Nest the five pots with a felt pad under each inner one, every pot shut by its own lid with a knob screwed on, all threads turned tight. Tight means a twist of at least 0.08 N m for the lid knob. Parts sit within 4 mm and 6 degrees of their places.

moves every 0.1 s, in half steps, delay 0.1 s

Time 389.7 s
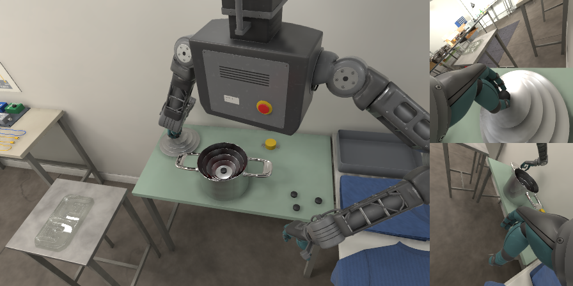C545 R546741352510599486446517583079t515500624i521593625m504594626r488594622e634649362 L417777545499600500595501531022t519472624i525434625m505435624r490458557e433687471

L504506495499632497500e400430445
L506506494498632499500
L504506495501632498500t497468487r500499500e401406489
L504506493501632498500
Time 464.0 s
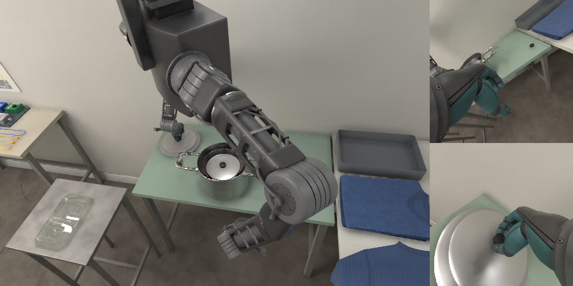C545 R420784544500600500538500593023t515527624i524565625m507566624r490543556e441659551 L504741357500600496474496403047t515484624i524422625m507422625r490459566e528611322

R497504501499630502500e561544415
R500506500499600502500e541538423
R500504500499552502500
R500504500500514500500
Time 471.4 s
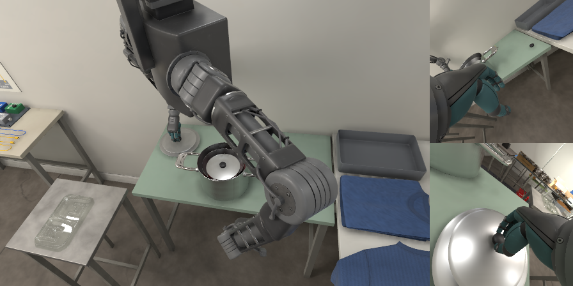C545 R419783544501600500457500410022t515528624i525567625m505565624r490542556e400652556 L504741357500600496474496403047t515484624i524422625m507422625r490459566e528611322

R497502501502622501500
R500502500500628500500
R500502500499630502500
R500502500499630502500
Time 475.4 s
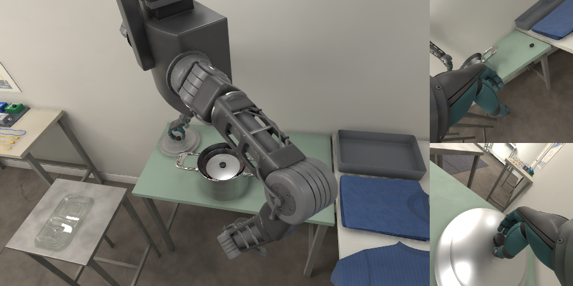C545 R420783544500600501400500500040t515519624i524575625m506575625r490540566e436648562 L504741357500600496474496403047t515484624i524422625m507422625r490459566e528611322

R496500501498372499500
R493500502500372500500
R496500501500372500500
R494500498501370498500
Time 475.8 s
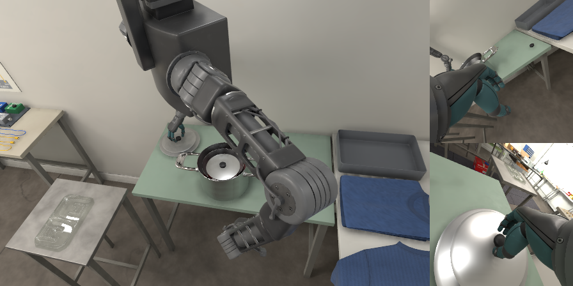C545 R420783544499600500437500422040t515519624i524575625m506575625r490540566e417647563 L504741357500600496474496403047t515484624i524422625m507422625r490459566e528611322

R494500498501370498500
R494500500501380498500
R494500500499402497500
R495500496499422497500
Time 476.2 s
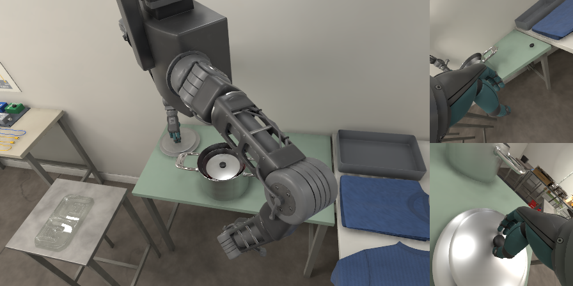C545 R420783544500600501518501402040t515519624i524575625m506575625r490540566e400647560 L504741357500600496474496403047t515484624i524422625m507422625r490459566e528611322

R497502495500432500500
R499502496500432500500
R499500497500432500500
R499500497501432498500
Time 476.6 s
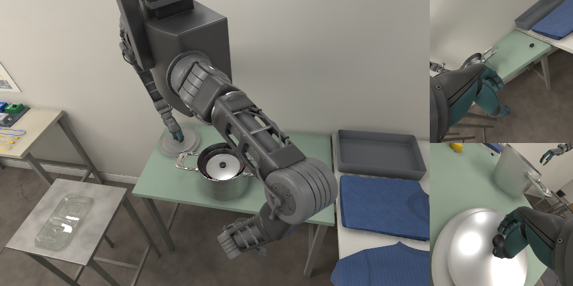C545 R420783543499600500562500422040t515519624i524575625m506575625r490540566e387647552 L504741357500600496474496403047t515484624i524422625m507422625r490459566e529611322

R501500498501432498500
R498500499501452498500
R499500502501478498500
hold
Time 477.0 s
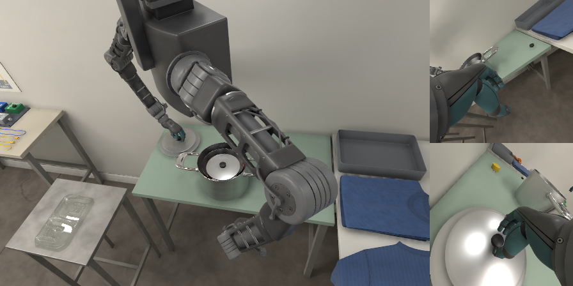C545 R419783543500600499587500451040t515519624i524575625m506575625r490540566e377649542 L504740357500600496474496403047t515484624i524422625m507422625r490459566e528611322

hold
hold
hold
hold
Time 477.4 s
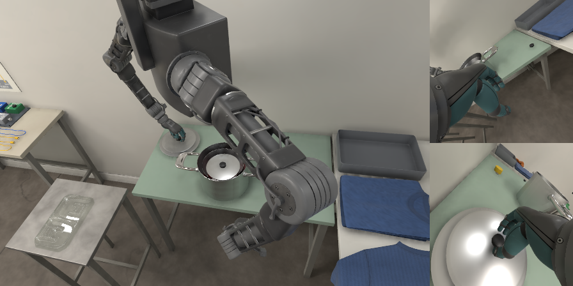C545 R419783543500600500587500452040t515519624i524575625m506575625r490540566e377649542 L504741357500600496474496403047t515484624i524422625m507422625r490459566e528611322

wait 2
R499498504
R498498506t500506500i500495500m500495500e494500494
Rt500512500i500488500m500489500e492500491
R498500499m500489500
Rt500510500i499489500m500489500
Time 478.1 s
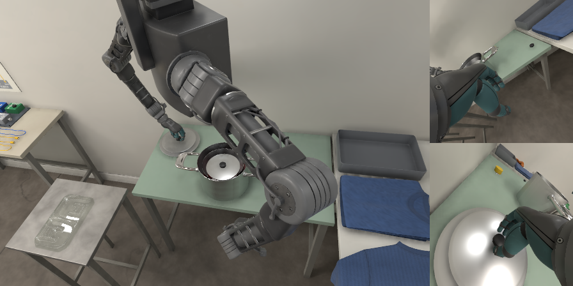C545 R419783544500600500587500451027t515525625i524568625m506568625r490540566e376649541 L504741357500600496474496403047t515484624i524422625m507422625r490459566e528611322

Rt501506498i499500499m500500499r500500499
Rt502517494i498495498m500496497r500500497
Rt503528489i498491495m499491494
Rt502526490i498488496r500500497
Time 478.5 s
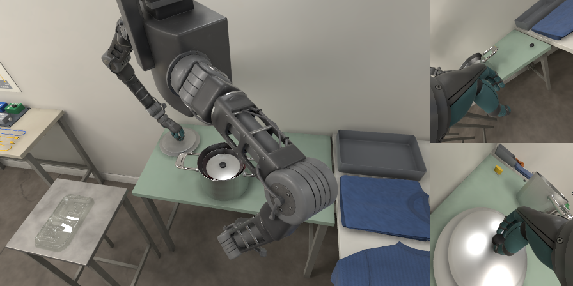C545 R419783544500600500587500451024t515528624i524567625m506567625r490540564e376649541 L504741357500600496474496403047t515484624i524422625m507422625r490459566e528611322

Rt502526491i498485496m499486495r500500497
Rm500486495
Rr500500497e496500494
R499500502r500501497
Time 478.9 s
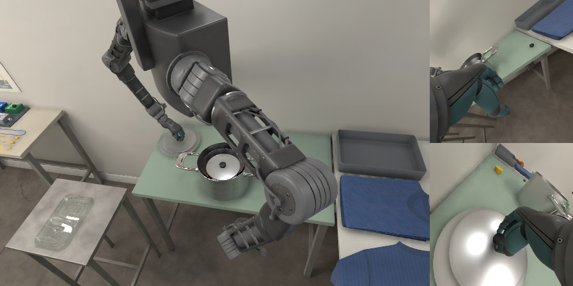C545 R419783544501600500587499451023t515529624i524567625m505567625r490540561e375649541 L504741357500600496474496403047t515484624i524422625m507422625r490459566e528611322

R500502500500508500500
R502504501500550500500r500501497
R500504500500596500500
R499504502501624503500
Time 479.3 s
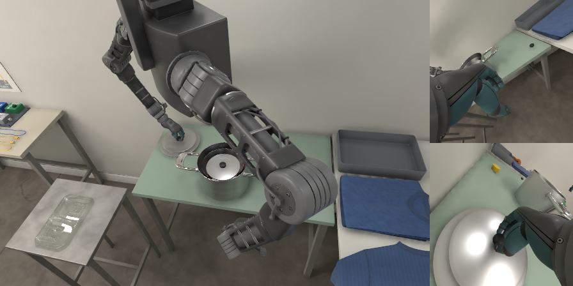C545 R419783544501600500575499434023t514528624i524566625m506566625r490542557e380650545 L504741357500600496474496403047t515484624i524422625m507422625r490459566e528611322

R497504501501630503500r500501499
R497504501499630502500
R497504501499630502500
R497504503499624502500
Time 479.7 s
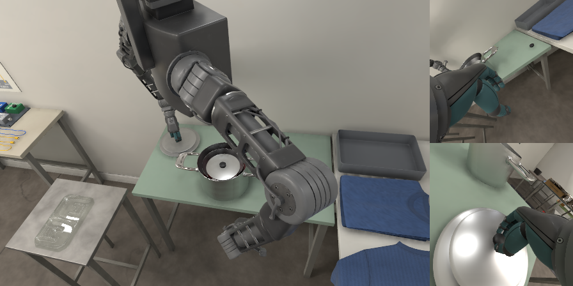C545 R419783544501600500498500400023t514528624i524566625m506566625r490543556e395651553 L504741357500600496474496403047t515484624i524422625m507422625r490459566e528611322

R495504503501616503500
R495502503501616503500
R497502503502622501500
R499504502500628500500
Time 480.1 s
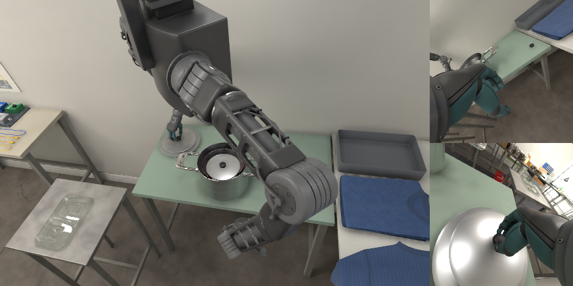C545 R419783544500600500425500433023t514528624i524566625m506566625r490543556e405653557 L504741357500600496474496403047t515484624i524422625m507422625r490459566e528611322

R501504503500630500500
R501504503502632501500
R501502503502632501500
R504504501502630501500e546506500
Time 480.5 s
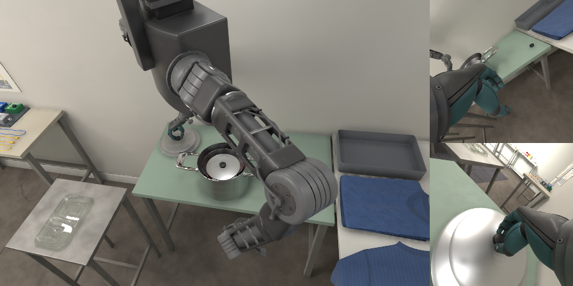C545 R419783545500600500401500516023t514528624i524566625m506566625r490543556e413654557 L504741357500600496474496403047t515484624i524422625m507422625r490459566e528611322

R504504499500628500500e562504503
R504504499500628500500e573504500
R504504499500628500500e576506493
R504504499498630499500e574512484
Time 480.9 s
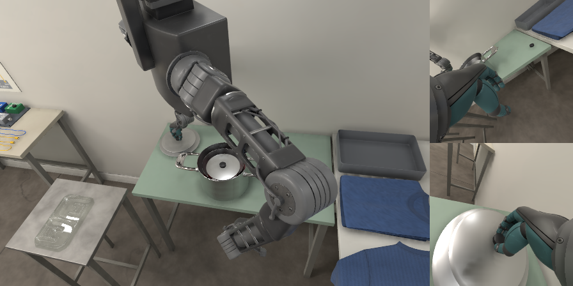C545 R419783545499600500450500586023t514528624i524566625m506566625r490543556e426655558 L504741357500600496474496403047t515484624i524422625m507422625r490459566e528611322

R504504499498630499500e574516473
R503504497498630499500e573524462
R503504497499630497500e573530448
R503504497498632499500e572538433
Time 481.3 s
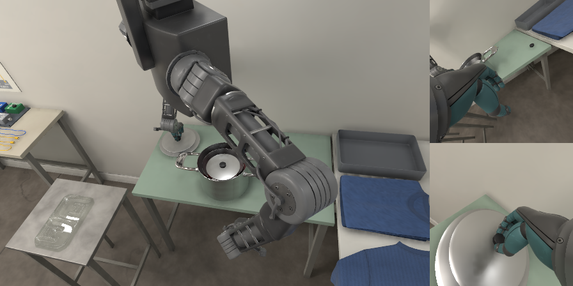C545 R419783544499600500535500594023t514528624i524566625m506566625r490543556e440658552 L504741357500600496474496403047t515484624i524422625m507422625r490459566e529611322

R503504497500632500500e565544414
R505504497500604500500t502514496i499493498m500494498e547540418
R506502496498556499500t500501500i500500501m500499500e528526444
R505502497500518500500t500498500i500502500m500502500
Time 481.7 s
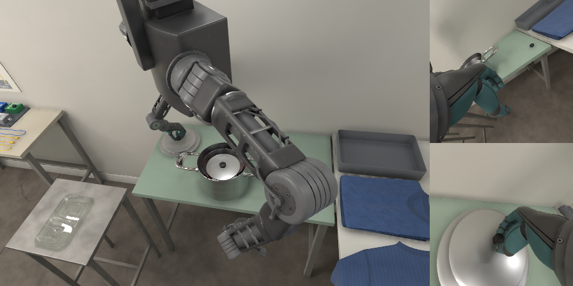C545 R419783544500600500591500542024t515527624i524566625m506566625r490543556e450665538 L504741357500600496474496403047t515484624i524422625m507422625r490459566e529611322

Rt500497500i500504500m500504500
Rt500493499i500508499m500509500r500499502
Rt500492500i500508500m500507501r500499505
Rt500494500i500504500r500498507
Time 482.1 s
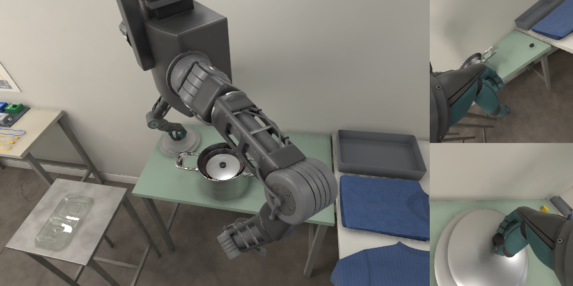C545 R420784544500600500592500539035t515522624i524572625m506573625r490542557e451666537 L504741357500600496474496403047t515484624i524422625m507422625r490459566e528611322

Rt500498500r500498506
Rr500499505
R500498500t501501500e507502490
R500498500500474500500r500500502e511496497
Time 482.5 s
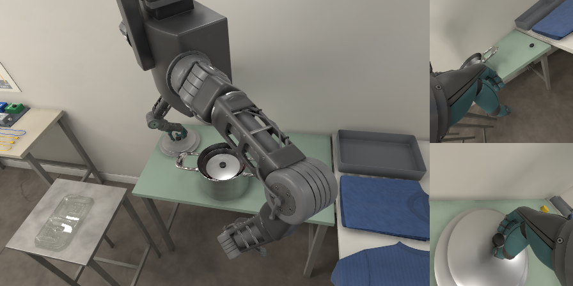C545 R420784544500600500592500539041t515518624i524575625m506575626r490540564e451666536 L504741357500600496474496403047t515484624i524422625m507422625r490459566e528611322

R502498501500426500500e525488502
R501500503500386500500e532478510
R502500501500372500500e536472518
R500500500500370500500
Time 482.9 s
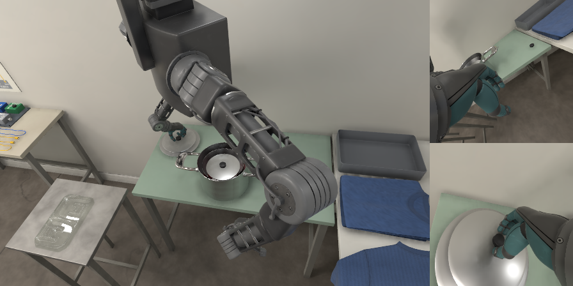C545 R420783544500600500559500581041t515519624i524575625m506575626r490540566e456662538 L504740357500600496474496403047t515484624i524422625m507422625r490459566e529611322

R500498500500370500500e503458556
R499498502500370500500
R499500502499370502500e475458564
R500500500499372502500
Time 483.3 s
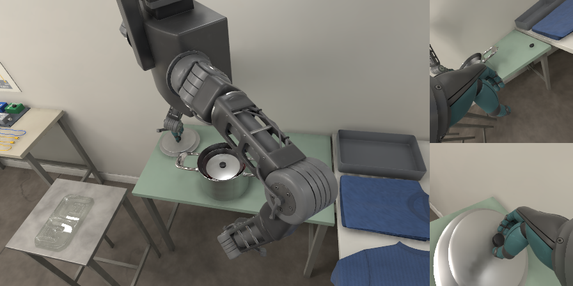C545 R419783545500600500474500597041t515519624i524575625m506575626r490540566e455654549 L504741357500600496474496403047t515484624i524422625m507422625r490459566e529611322

R502500501500374500500e450468558
R500500500500376500500e435474553
R497500503500374500500
R497500503500372500500
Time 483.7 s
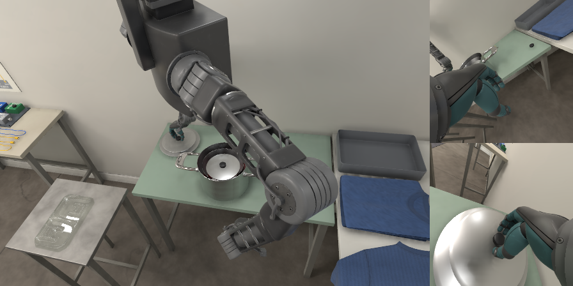C545 R419783544500600501409500542041t515519624i524575625m506575626r490540566e443649559 L504741357500600496474496403047t515484624i524422625m507422625r490459566e529611322

R497500501498370499500
R496500501498372499500
R496500501498372499500
R496500499500372500500
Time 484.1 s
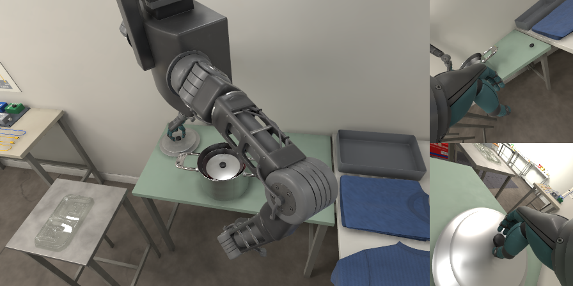C545 R419783544500600500411500455041t515519624i524575625m506575626r490540566e426647563 L504741357500600496474496403047t515484624i524422625m507422625r490459566e529611322

R494500500500370500500
R494500500500370500500
R494500498501370498500
R496500499501382498500
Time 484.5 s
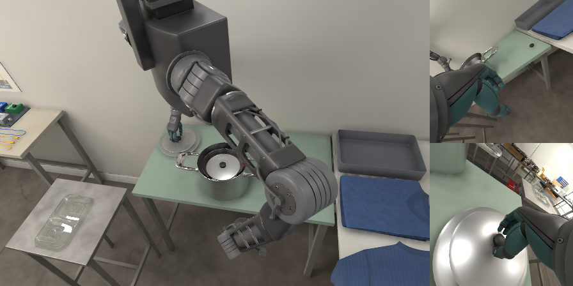C545 R419783544499600500480500402041t515519624i524575625m506575626r490540566e407647562 L504741357500600496474496403047t515484624i524422625m507422625r490459566e529611322

R494500498499404497500
R497500497499424497500
R498502493498432499500
R497502495500432500500
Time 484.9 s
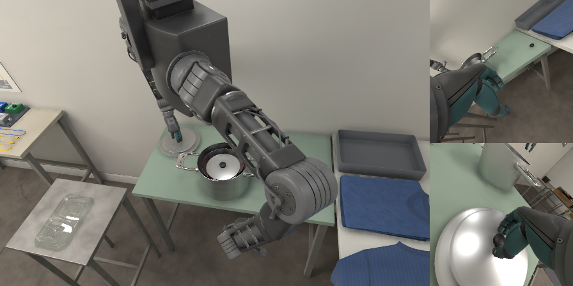C545 R419783544500600500543500410041t515519624i524575625m506575626r490540566e394647557 L504741357500600496474496403047t515484624i524422625m507422625r490459566e529611322

R499500496500432500500
R501500498501432498500
R502500501501434498500
R500500500503454499500
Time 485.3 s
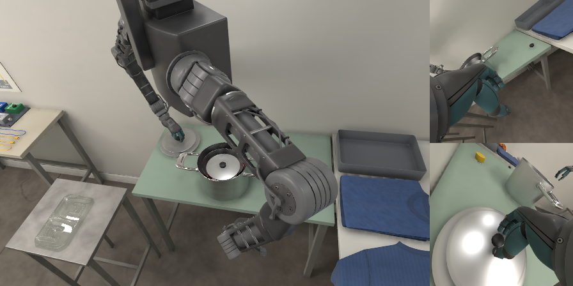C545 R419784544500600499580500439041t515519624i524575625m506575626r490540566e379649545 L504741357500600496474496403047t515484624i524422625m507422625r490459566e529611322

hold
R505498504501496498500
hold
hold
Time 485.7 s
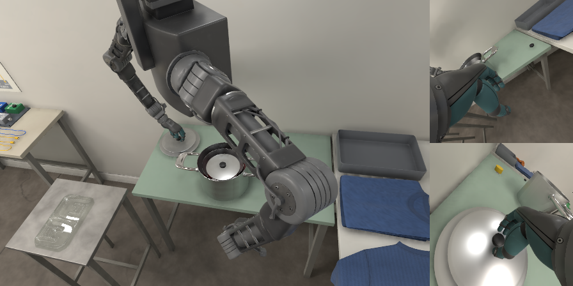C545 R419783544500600500588500452041t515519624i524575625m506575626r490540566e377649542 L504741357500600496474496403047t515484624i524422625m507422625r490459566e529611322

hold
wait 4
R499500502t500511500i499488500m500488500
Re494500494
Rt500511500i500487500m500487499
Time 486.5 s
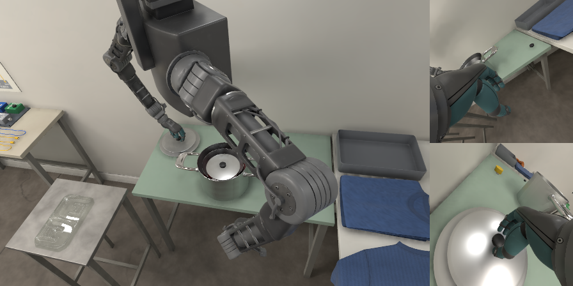C545 R419783544500600500588500452031t515523624i524569626m506570626r490540566e376649542 L504741357500600496474496403047t515484624i524422625m507422625r490459566e529611322

Rt500499500i500498499m500499499
Rt501511497i499495498m500495497r500500499
R497502501500508500500t502522493i498491496m500491495r500500497
R500502500500548500500t503529490i498486496m500487495
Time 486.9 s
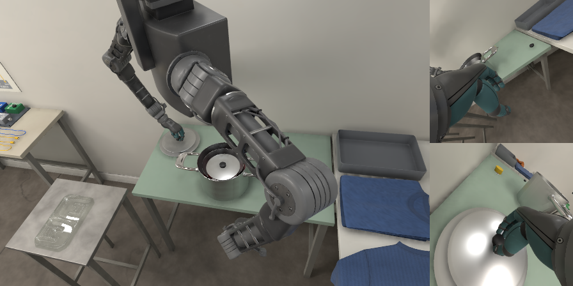C545 R419783544500600500587500451025t515525624i524566625m506566625r490540565e376649542 L504741357500600496474496403047t515484624i524422625m507422625r490459566e528611322

R500502500500592500500r500500497
R501500504500618500500i498485496m499486495r500500497
R499500502500626500500
R499500502499626502500r500500497
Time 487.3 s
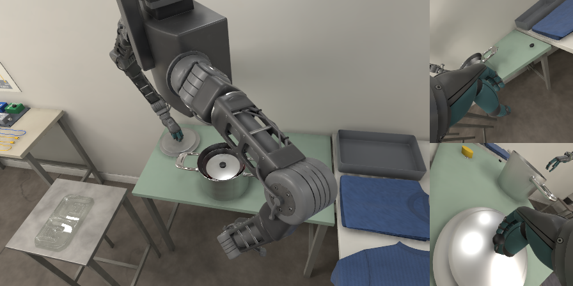C545 R419783544501600500543500410023t514527624i525565626m506565625r490540561e388650551 L504741357500600496474496403047t515484624i524422625m507422625r490459566e528611322

R499500504499626502500
R499502504499626502500r500501497
R499502502500626500500
R501500503502626501500
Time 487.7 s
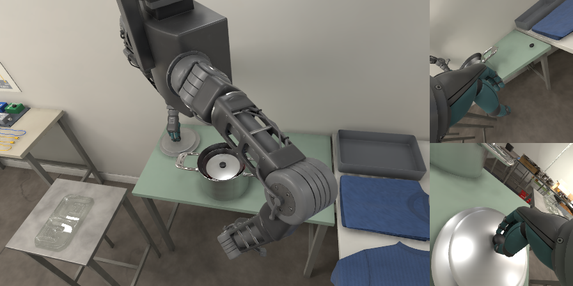C545 R418784544500600500459500409023t514527624i525565626m505565625r490541558e401652556 L504741357500600496474496403047t515484624i524422625m507422625r490459566e528611322

R501500503502626501500i497485495r500501499
R502502501499626502500
R503502499499626502500
R504500499500626500500t505527490m501488495r500501499
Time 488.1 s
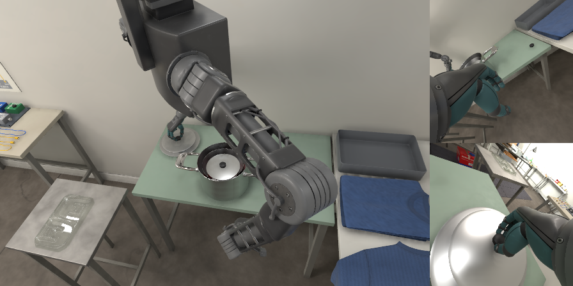C545 R418784545500600499404500472023t514527624i525565626m505565625r490542557e411653558 L504741357500600496474496403047t515484624i524422625m507422625r490459566e528611322

R504500499500626500500
R504502499500626500500
R503502497500624500500e549504499
R501502496500624500500e565504500
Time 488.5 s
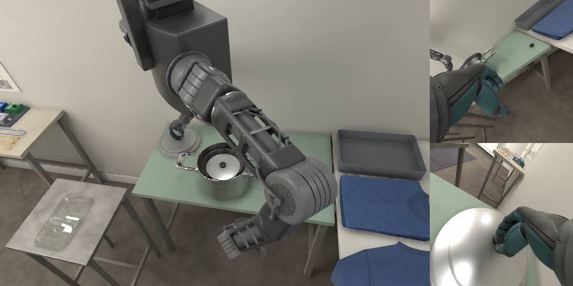C545 R419784545500600500417500556022t512527624i525564625m507566625r490543556e418654558 L504741357500600496474496403047t515484624i524422625m507422625r490459566e528611322

R503502497501618498500t510527491m499485494r500501500e569504495
R501502498500578500500
R499502497500532500500
R500502500500506500500t511527490
